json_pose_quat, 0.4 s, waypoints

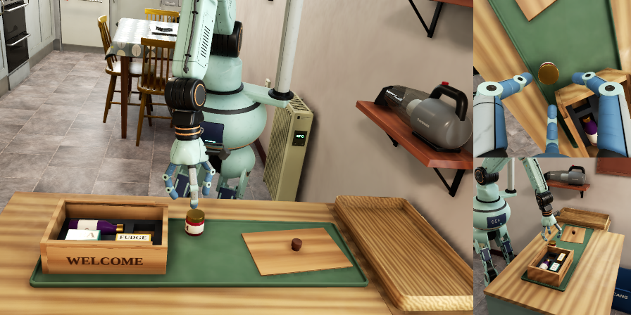R 473 162 831, 6 18 -98, 90 -43 -2, 72, tips 0 -44 146, 38 22 146, -38 22 147. Base. Camera 1280 524 1365, -86 -28 -43, -36 92 13
{"arm": {"position": [0.473, 0.162, 0.831], "rotation": [0.058, -0.842, -0.531, -0.073], "gripper": 0.072, "thumb": [0.000, -0.044, 0.146], "index": [0.038, 0.022, 0.146], "middle": [-0.038, 0.022, 0.147]}, "base": [0.000, 0.000, 0.000]}

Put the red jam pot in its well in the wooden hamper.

{"arm": {"position": [0.465, 0.167, 0.817], "rotation": [0.062, -0.840, -0.534, -0.069], "gripper": 0.073, "index": [0.039, 0.023, 0.146], "middle": [-0.038, 0.023, 0.147]}}
